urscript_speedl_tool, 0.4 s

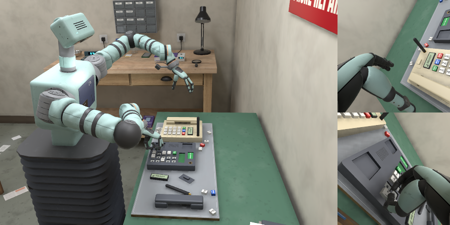R -88 701 1086, -2 99 -15, 99 0 -11, 2, tips 15 28 90, 15 50 92, 5 37 62. L 47 540 1396, 0 100 0, -86 0 50, 81, tips 13 10 103, 18 -89 104, 3 -90 105. Base. Camera 756, -1 43 90, 100 3 0

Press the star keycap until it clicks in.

speedl(in_tool([0.006, 0.001, 0.033, 0.00, 0.00, 0.00]), a=5) # right
rq_move(254) # right
set_thumb([0.000, 0.010, 0.000]) # right
set_index([0.003, -0.013, -0.002]) # right
set_middle([0.000, 0.000, 0.000]) # right
speedl(in_tool([0.000, 0.000, 0.000, 0.00, 0.00, 0.00]), a=5) # left
rq_move(0) # left
set_thumb([0.000, 0.000, 0.000]) # left
set_index([0.000, 0.000, 0.000]) # left
set_middle([0.000, 0.000, 0.000]) # left
set_base([0.000, 0.000, 0.000])
